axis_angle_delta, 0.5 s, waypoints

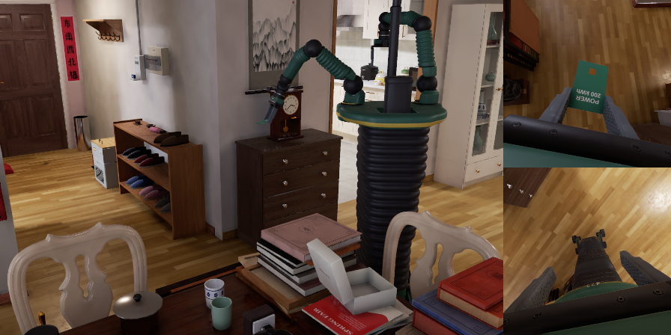R 384 -1 1516, 0 -1 -100, 0 -100 1, 110. L 154 681 1211, -15 40 -90, 94 34 -1, 53. Base. Camera -2613 585 1781, 95 7 -30, 7 -100 -1

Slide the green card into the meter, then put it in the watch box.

right position: -0.3 -0.9 0.1; rotation: 0.88 -0.48 -0.05 0.4
left position: -0.2 -0.7 0.5; rotation: 0.87 -0.49 -0.11 0.3; gripper: 4.3
base: -11.2 -7.4 5.7
